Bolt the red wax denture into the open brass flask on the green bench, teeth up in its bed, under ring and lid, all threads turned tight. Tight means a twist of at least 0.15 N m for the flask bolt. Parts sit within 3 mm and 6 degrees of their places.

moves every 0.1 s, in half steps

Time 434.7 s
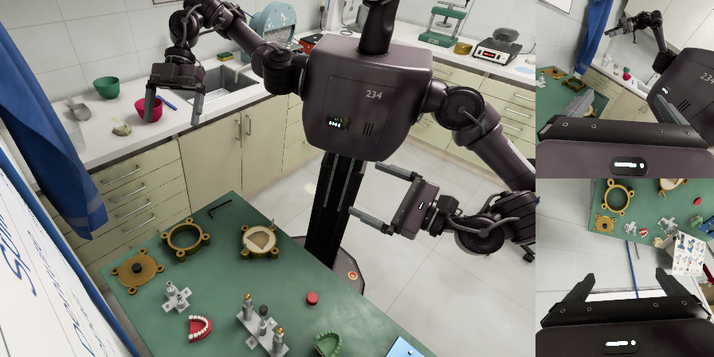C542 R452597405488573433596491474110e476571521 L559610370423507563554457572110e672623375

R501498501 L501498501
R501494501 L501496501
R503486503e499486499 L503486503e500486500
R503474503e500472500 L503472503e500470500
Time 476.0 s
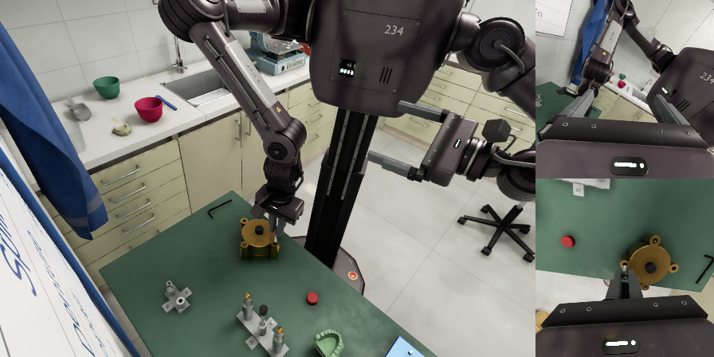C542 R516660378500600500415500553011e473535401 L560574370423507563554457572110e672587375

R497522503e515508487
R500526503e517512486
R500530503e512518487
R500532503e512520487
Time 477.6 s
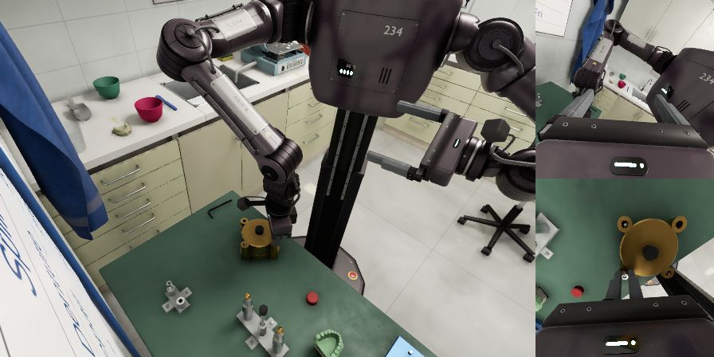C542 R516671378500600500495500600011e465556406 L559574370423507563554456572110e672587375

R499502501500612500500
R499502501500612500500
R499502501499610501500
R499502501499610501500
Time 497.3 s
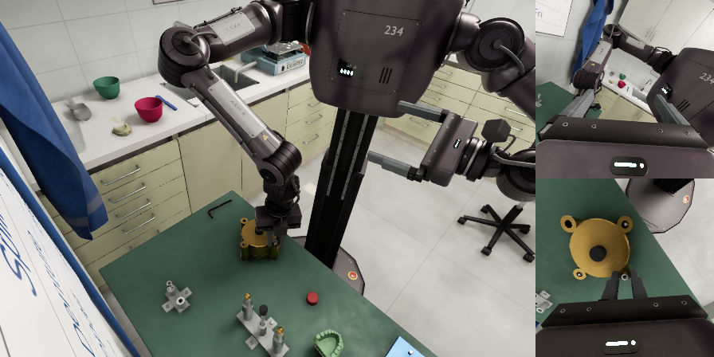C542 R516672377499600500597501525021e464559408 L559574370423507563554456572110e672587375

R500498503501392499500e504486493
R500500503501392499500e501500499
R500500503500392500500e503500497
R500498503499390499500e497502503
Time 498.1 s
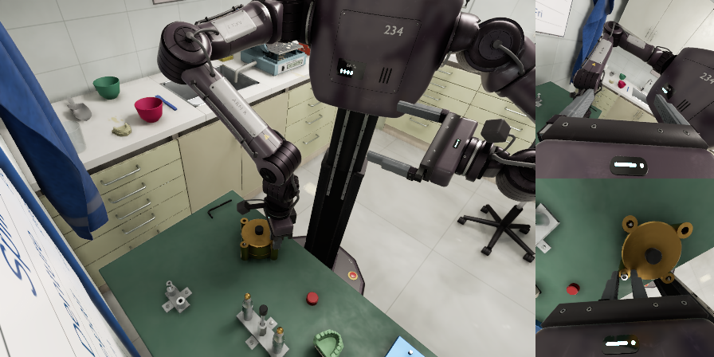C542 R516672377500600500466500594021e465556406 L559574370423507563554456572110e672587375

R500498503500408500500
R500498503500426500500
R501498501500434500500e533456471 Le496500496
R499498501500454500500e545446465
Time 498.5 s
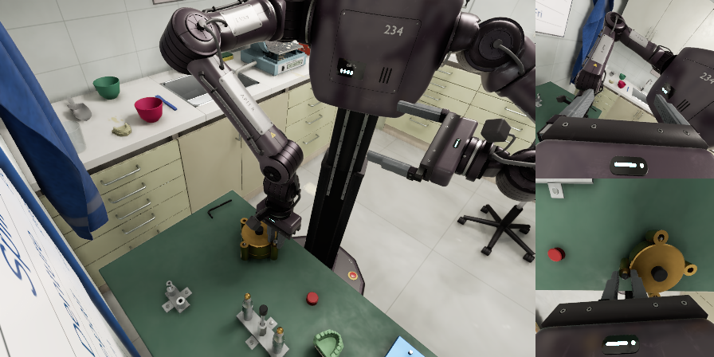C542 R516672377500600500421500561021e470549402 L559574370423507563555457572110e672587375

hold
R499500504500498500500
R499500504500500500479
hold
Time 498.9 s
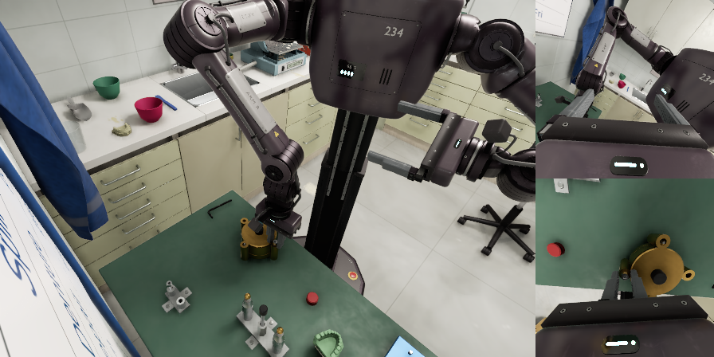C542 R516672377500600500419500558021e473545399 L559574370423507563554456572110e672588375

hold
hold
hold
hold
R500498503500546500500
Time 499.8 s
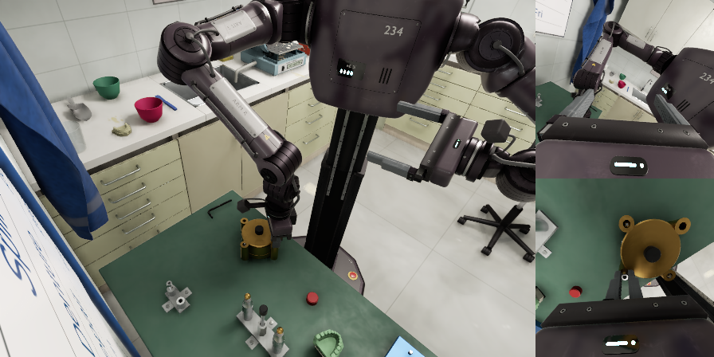C542 R516672377500600500493500600011e465556406 L559574370423507563554456572110e672587375

R500498503500608500500
R500498503500610500500
R500498503499610501500
R500498503499608501500
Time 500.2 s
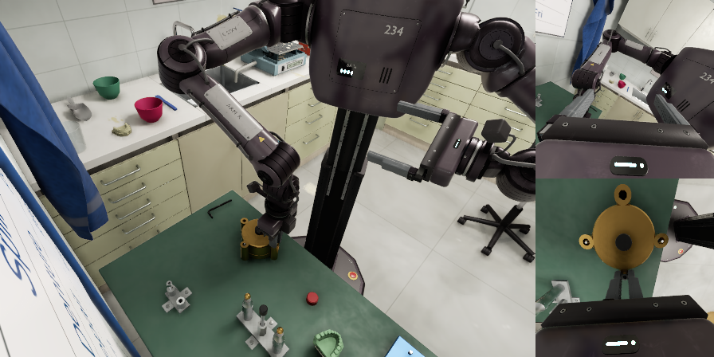C542 R516672377500600500569500572011e462564411 L559574370423507563554456572110e672587375

R500498503499608501500
R499498501499608501500
R499498501499610501500e496516510
R499498501499610501500
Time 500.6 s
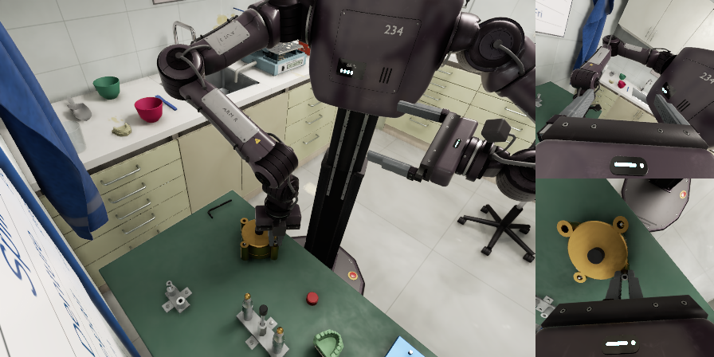C542 R516672377500600500600500497011e461569414 L559574370423507563554457572110e672587375

R499498501500610500500e502518507
R500498503500610500500
R500498503500610500500
R500498503500608500500
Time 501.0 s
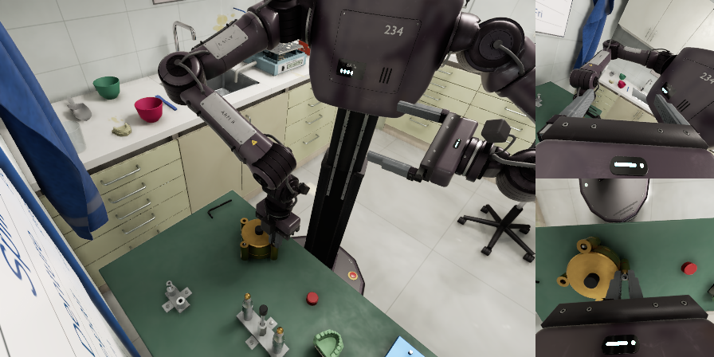C542 R516672377500600500565500424011e460574417 L559574370423507563554456572110e672587375

R500498503500608500500e504518507
R500498503500610500500
R500498503500610500500
R500498503500610500500
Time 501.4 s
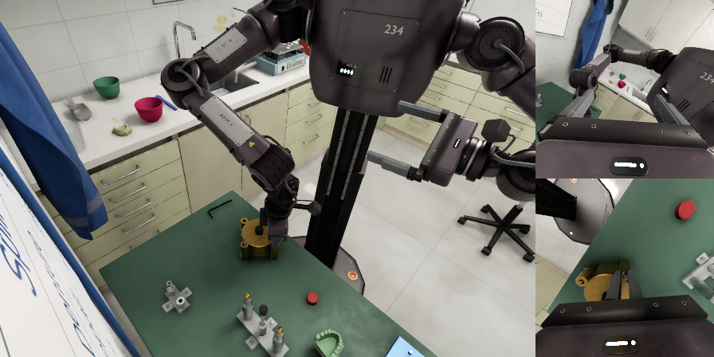C542 R516672377500600500487500401011e461579420 L559574370423507563555457572110e672587375

R500498503500610500500e503502497
R500498503500610500500
R500498503500608500500e503502497
R500498503500608500500e501494493
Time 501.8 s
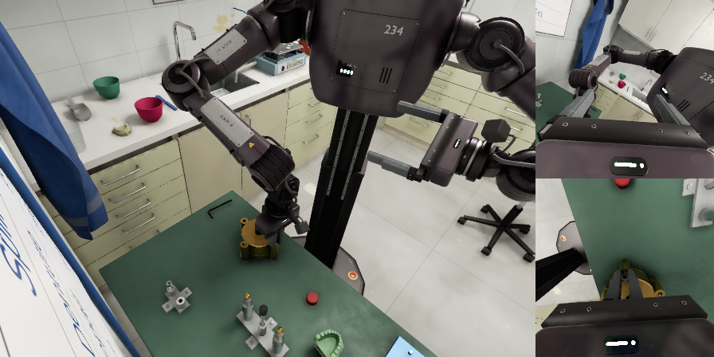C542 R516672377500600500424500435011e461580421 L559574370423507563554456572110e672587375

R500498503500610500500e501494493
R500498503500610500500
R500498503500602500510
R500498503500562500500
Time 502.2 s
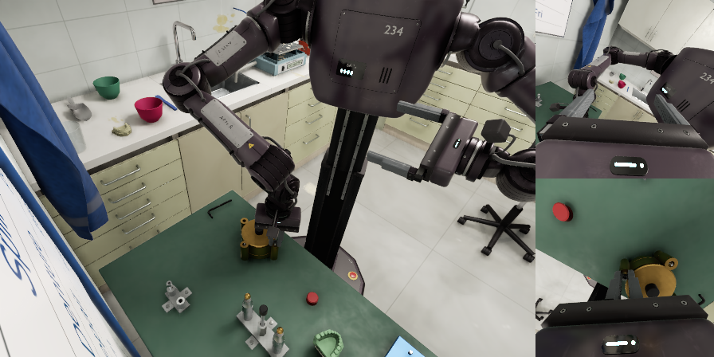C542 R516673377500600500401500517011e461582421 L559574370423507563554456572110e672587375

R500498503500522500500
hold
hold
hold
hold
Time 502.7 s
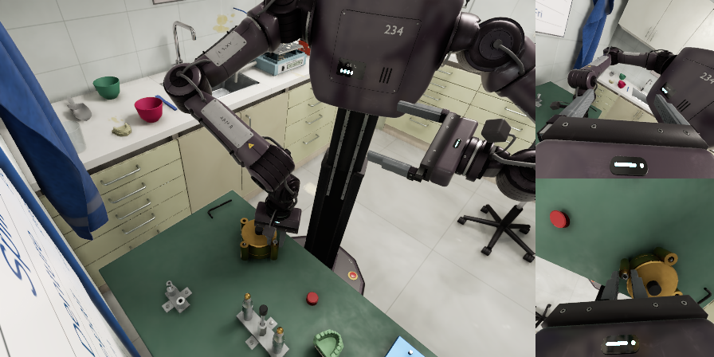C542 R516672377500600500402500521021e461582422 L559574370423507563554457572110e672587375

hold
R500500503500460500500e498488493
R500500503500422500500
R499498501500410500500
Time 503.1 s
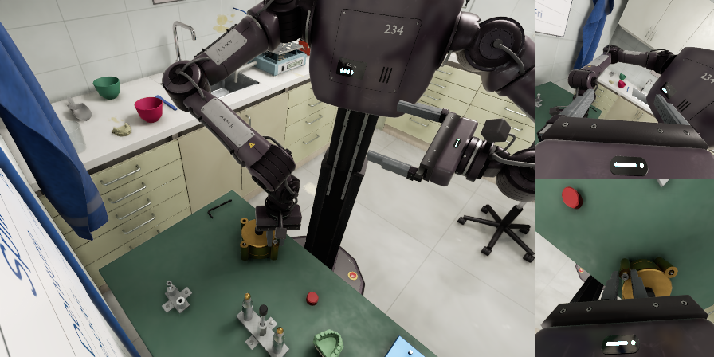C542 R516673377500600500401500483021e461580420 L559574370423507563555457572110e672587375

R499498501500410500500
R500500503500410500500e498480487
R500498503500410500500
R500498503500408500500
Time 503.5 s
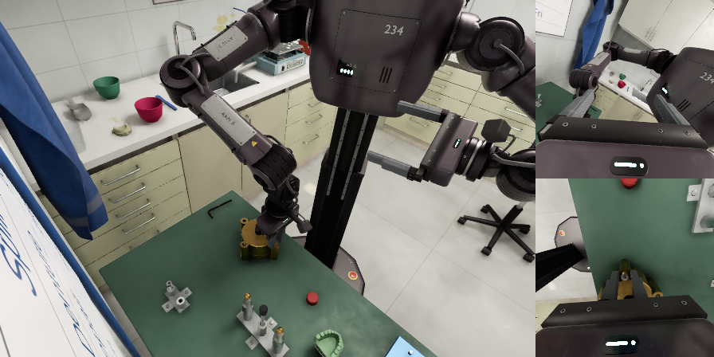C542 R516672377500600500435500424021e461576418 L559574370423507563554456572110e672587375

R500500503500408500500
R499500501500410500500e501478484
R499498504500416500500
R500498503500448500500
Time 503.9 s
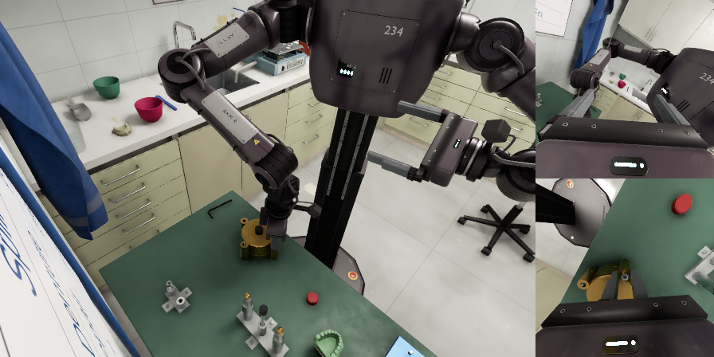C542 R516672378500600500493500400021e461572415 L559574370423507563554456572110e672588375

hold
hold
R499500501500500500479
hold
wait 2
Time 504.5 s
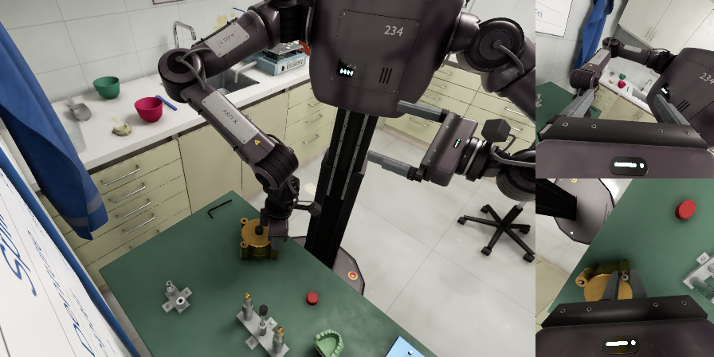C542 R516673377500600500497500400013e461572415 L559574370423507563555457572110e672588375

hold
hold
hold
hold
R500498503499546499500
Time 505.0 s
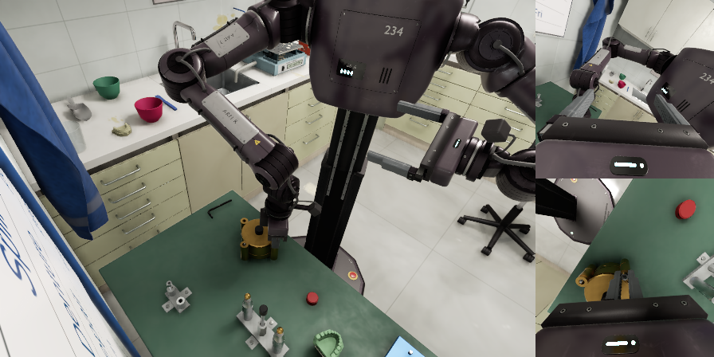C542 R516673377500600500492500400011e461572415 L559574370423507563554456572110e672588375

R500498503499590499500
R500498503500604500500e500520511
R500498503500606500500
R500498503500608500500
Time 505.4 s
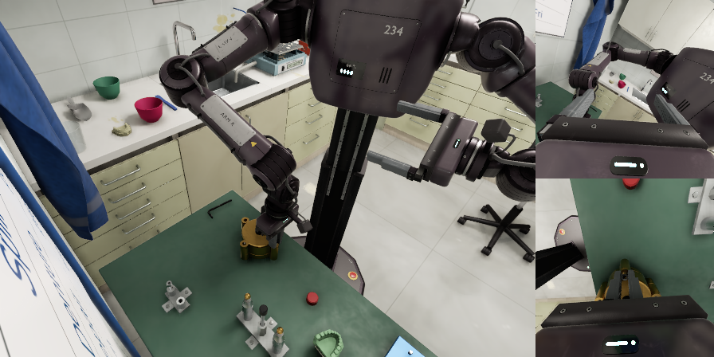C542 R516673377500600500423500436011e461576418 L559574370423507563554457572110e672587375

R500498503500608500500
R500500503500608500500e503516508
R500500503500604500500
R500500503500588500500
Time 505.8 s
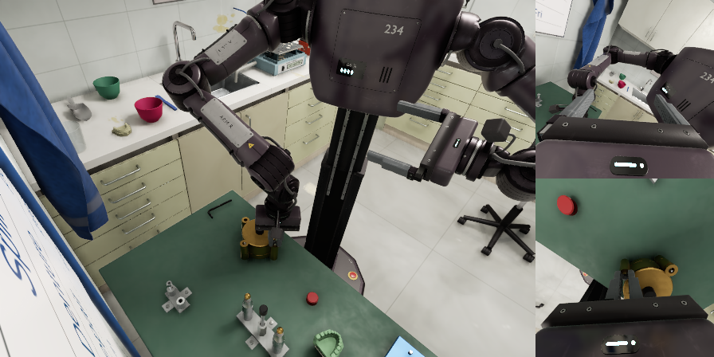C542 R516673377500600500400500509011e461581421 L559574370423507563555457572110e672587375

R501500504500572500500
R501500504500556500500
R501500504500544500500
R501500504500536500500
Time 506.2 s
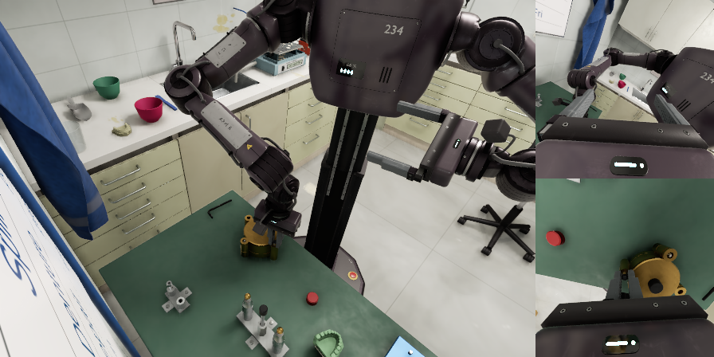C542 R516673377500600500412500547011e461583423 L559574370423507563554456572110e672587375

R501500504500526500500
R500500503500512500500
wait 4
R499500501500502500515
hold
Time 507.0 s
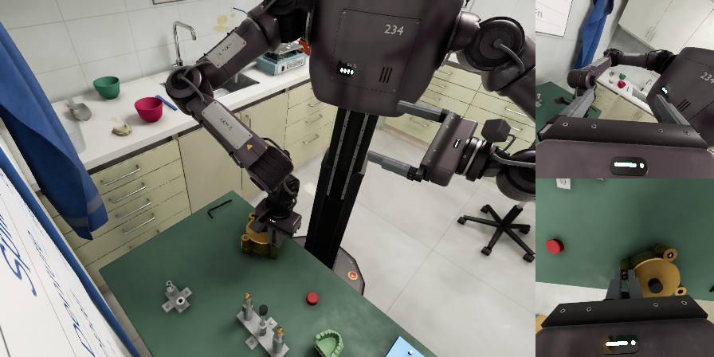C542 R516673378500600500416500555011e462584423 L559574370423507563554456572110e672587375

hold
hold
hold
hold
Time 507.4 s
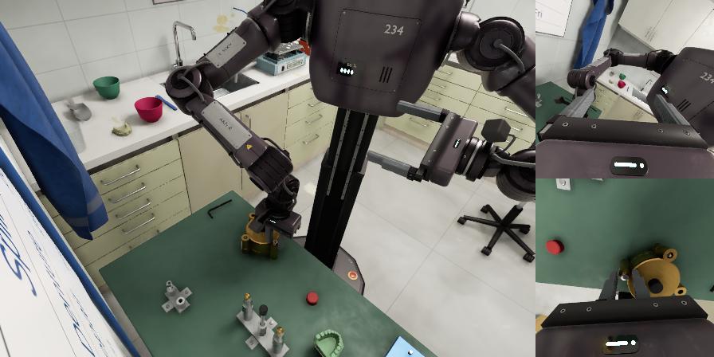C542 R516673377500600500417500555026e462584423 L559574370423507563554457572110e672587375

R500488503e496484490
R500470503e490468485
R500468503500474500500e490450476
R500482503500430500500e494450475
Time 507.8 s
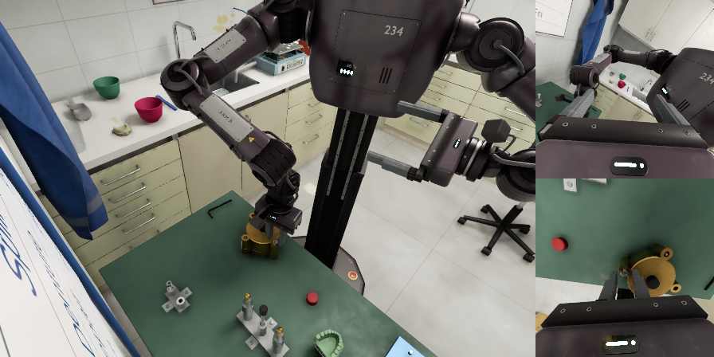C542 R516668378500600500413500548026e460578420 L559574370423507563554456572110e672587375

R499494501500400500500e498468482
R500500503500392500500
R500500503500392500500
R500498503500392500500e503476486
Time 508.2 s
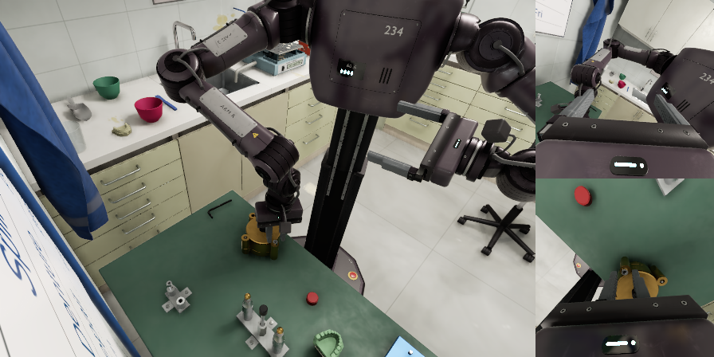C542 R516668377500600500404500472026e460572417 L559574370423507563554456572110e672588375

R500498503500390500500
R500500503500390500500
R500500503500392500500e503476486
R499498501500390500500
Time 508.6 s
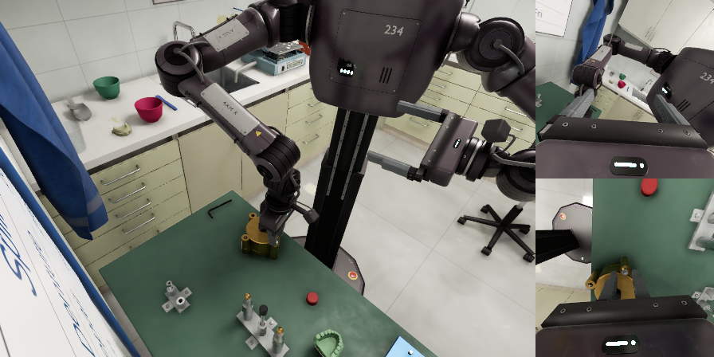C542 R516668377500600500457500410026e460567414 L559574370423507563554456572110e672587375

R499498501500390500500
R500498503500390500500
R499498504500390500500
R500498503500390500500
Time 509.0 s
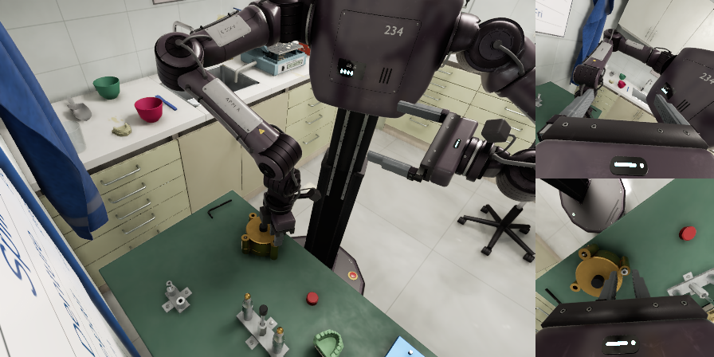C542 R516668377500600500538500408026e461562411 L559574370423507563554456572110e672588375

R500500503500392500500
R500500503500392500500
R499498501500390500500e510470484
R500498503500390500500
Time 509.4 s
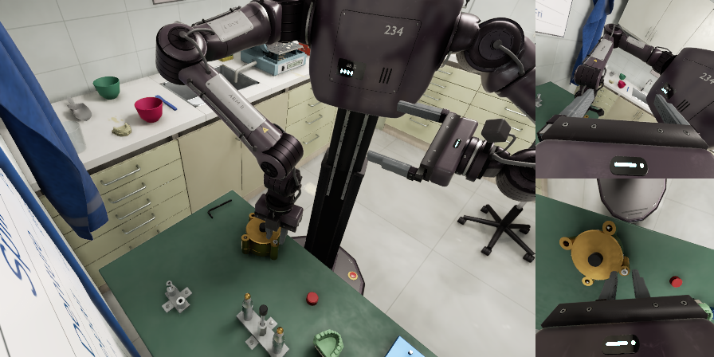C542 R516668377500600500594501467026e463557408 L559574370423507563555457572110e672587375

R489494497500412500500
R470486491500448500500
R447480480499470499500e476480524
R429480473500470497500e469488532
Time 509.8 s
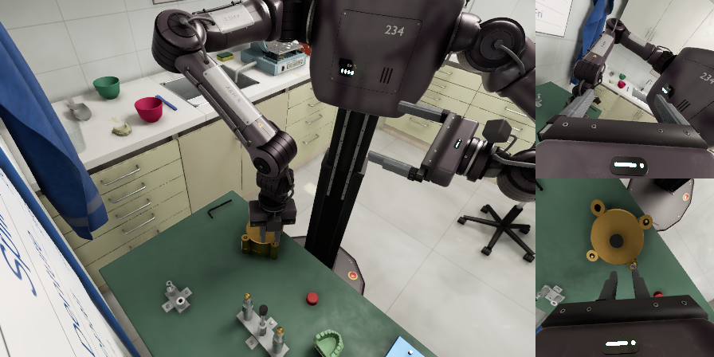C542 R510665375500600500599500514026e461551410 L560574370423507563555457572110e672587375

R417482468500466500500e475486529
R413488466500466500500e481490523
R414494465500464500500e483504520
R416502466500464500500e489512514
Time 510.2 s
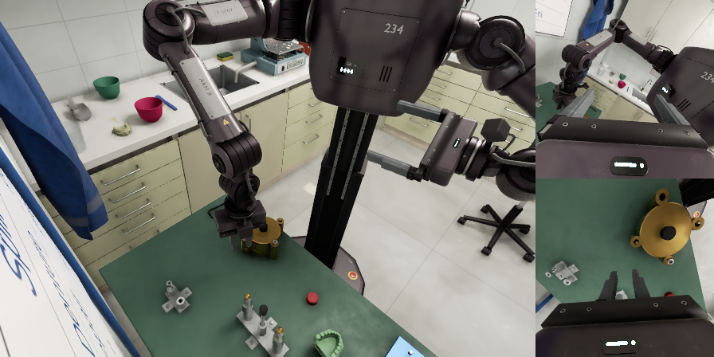C542 R491663366500600500592500539026e456550416 L559574370423507563554457572110e672587375

R416506466500464500500e494510503
R416510463499464501500e504504493
R414514465499464501500e510506487
R414514465500462500500e511520486
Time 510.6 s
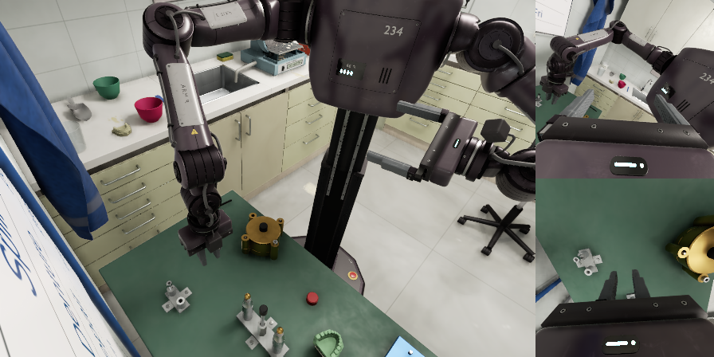C542 R472665358500600500578500563026e456551416 L559574370423507563554456572110e672588375

R417518468500464500500e515526481
R420518468499466501500e519530477
R432514470499468501500e524528476
R447510480500476500500
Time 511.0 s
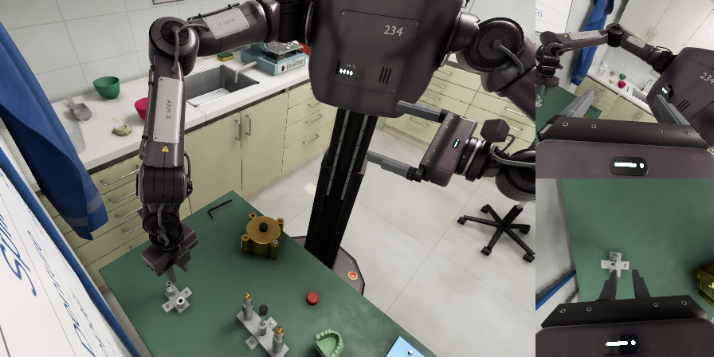C542 R455669350500600500559500581026e459557413 L559574370423507563554456572110e672587375

R467504488499486501500
R489502497499494501500
R499498501
hold
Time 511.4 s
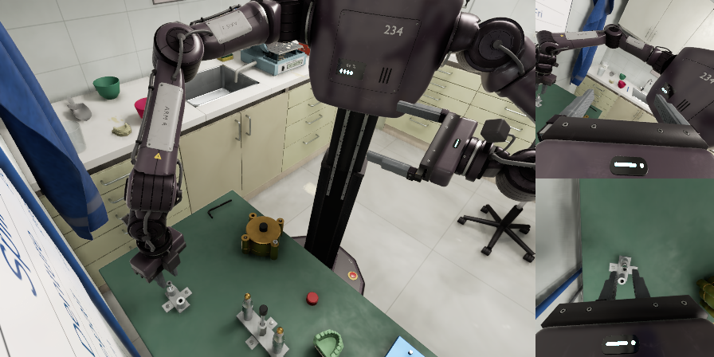C542 R451670348500600500553500585026e461558411 L559574370423507563554457572110e672587376

hold
hold
R500514503
R499528504
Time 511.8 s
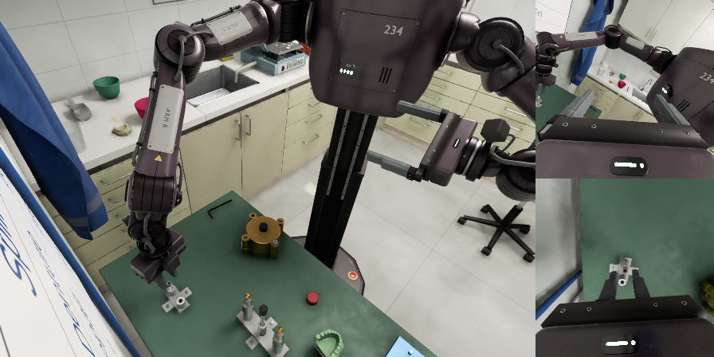C542 R450672348500600500553500585026e462559410 L559574370423507563554456572110e672587375

R499530504
R500526503
R500514503
hold
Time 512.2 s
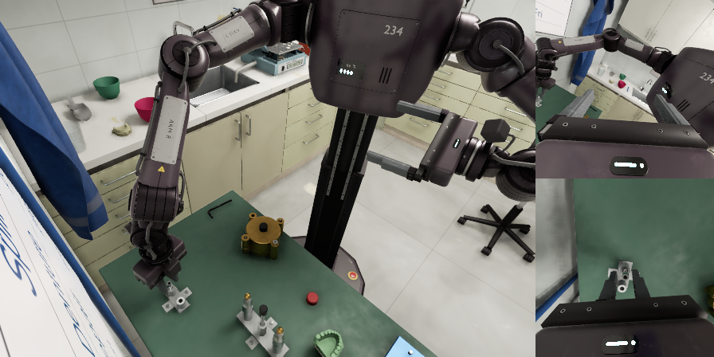C542 R450677348500600500553500585026e464563409 L559574370423507563554456572110e672587376

hold
R501498504500500500474
hold
hold
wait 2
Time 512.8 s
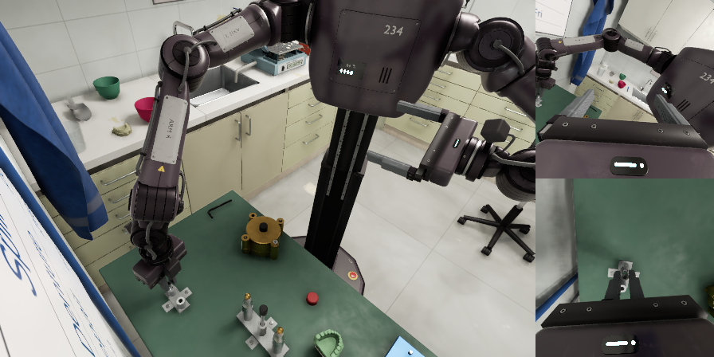C542 R450677348500600500553500585012e464563409 L559574370423507563554456572110e672587376

hold
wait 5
R501496504
hold
hold
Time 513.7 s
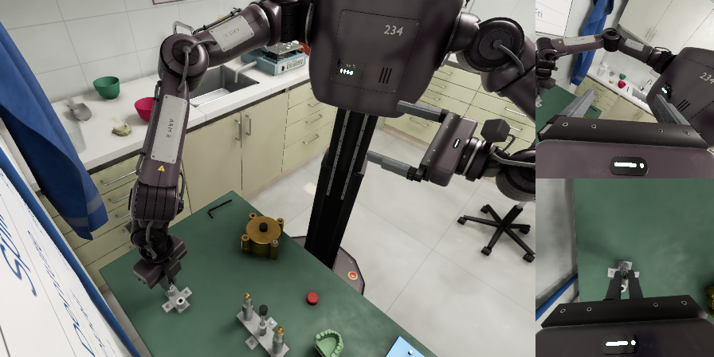C542 R450677349500600500553500585011e463563409 L559574370423507563554456572110e672587376

hold
R501474504
R503448506500498500500
R516436521500490500500
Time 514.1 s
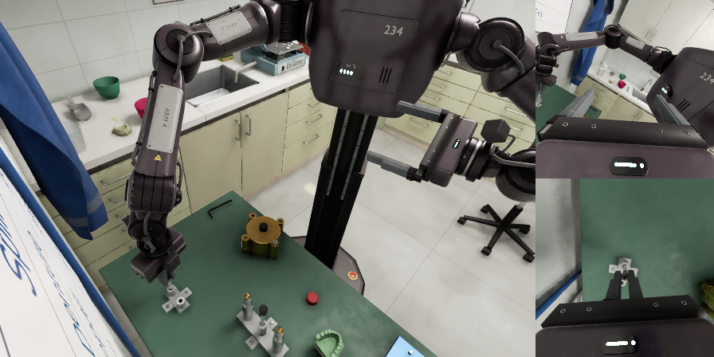C542 R451670349500600500552500585011e461559411 L559574370423507563554456572110e672587376

R533440538500480500500
R545454549500470500500
R552468558501464499500
R556474563501462499500
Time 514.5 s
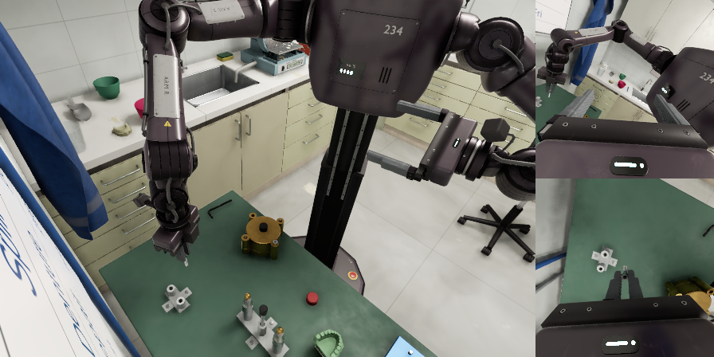C542 R461660360500600500530500595011e454548420 L559574370423507563555457572110e672587376

R555476561500462500500
R555480561500462500500
R558484561501462499500
R558490561501462499500e488500527
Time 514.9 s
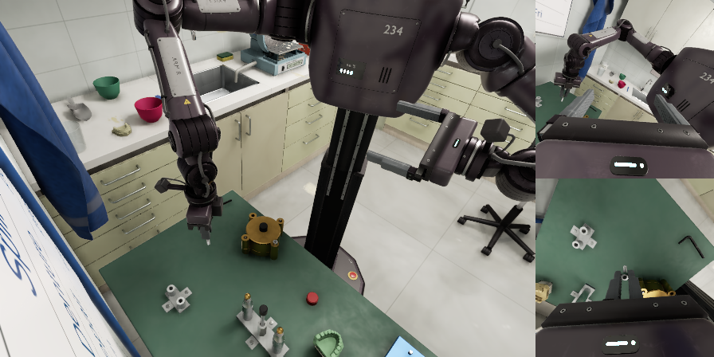C542 R473656373500600500501500600011e449543429 L559574370423507563555456572110e672587375

R555494561500462500500e488508527
R555498561500462500500
R556498560500462500500
R556500560500462500500e493510516
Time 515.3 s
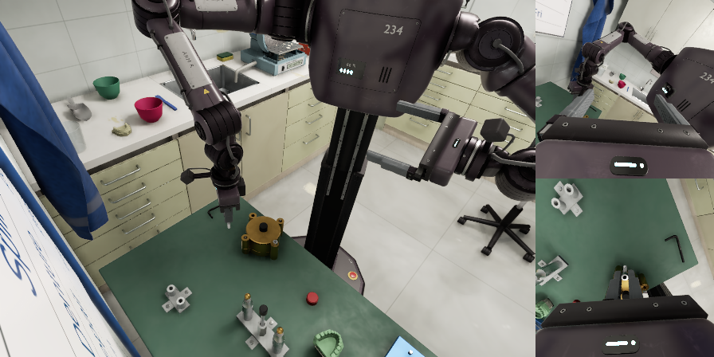C542 R484656385500600499475500597011e447544434 L559574370423507563555457572110e672587375

R556500560500462500500e496518510
R555502561501462499500
R553506560501464499500
R543514547500470500500
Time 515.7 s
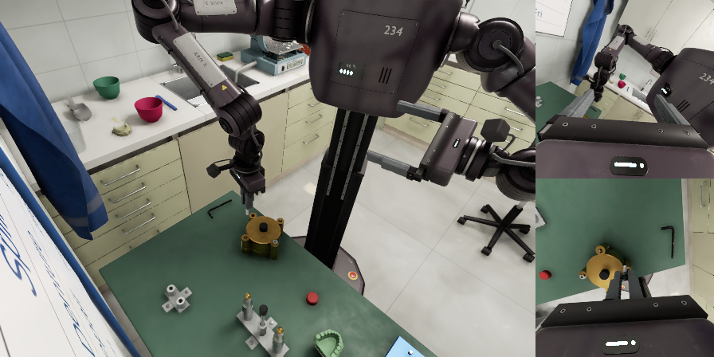C542 R497657399500600500446500584011e446547436 L559574370423507563554456572110e672588375

R532520533500478500500
R517514519
R504504507500498500500
hold
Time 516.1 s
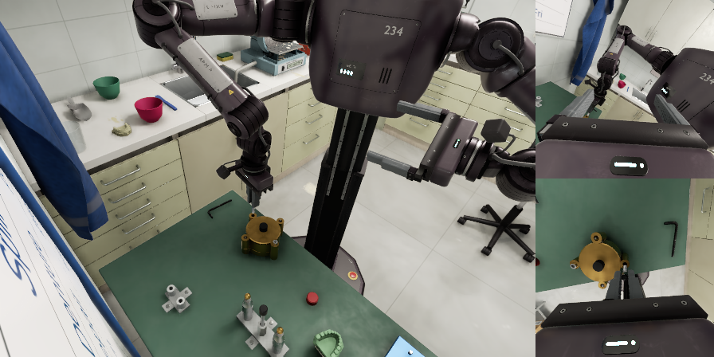C542 R500660403500600500440500580011e447549434 L559574370423507563554456572110e672588375

hold
hold
R501508501
R500518500
R500524500
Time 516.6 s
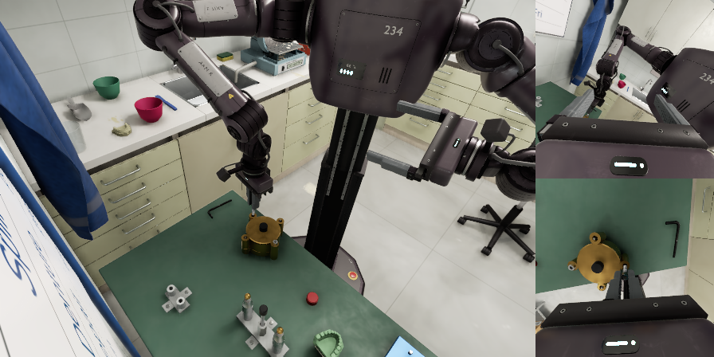C542 R500663402500600500440500580011e447550433 L559574370423507563554457572110e672588375

R501526501
R500530503
R500534506e507512484
R501528504e508504480
